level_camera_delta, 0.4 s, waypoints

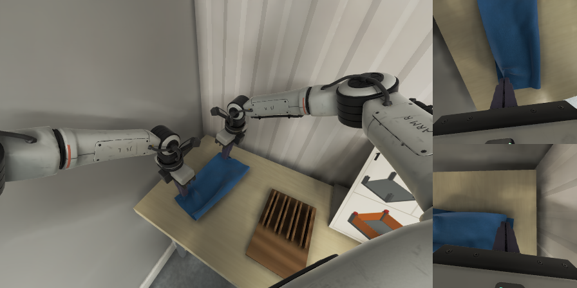R 38 553 503, -13 98 12, 67 0 75, 2. L -116 554 330, 5 100 4, 74 -1 -67, 2. Base. Head -22 44. Camera 587, 0 70 72, 100 0 0

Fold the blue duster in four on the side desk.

R500500500501500501524 L498500500500500500524 B500500500 E499500
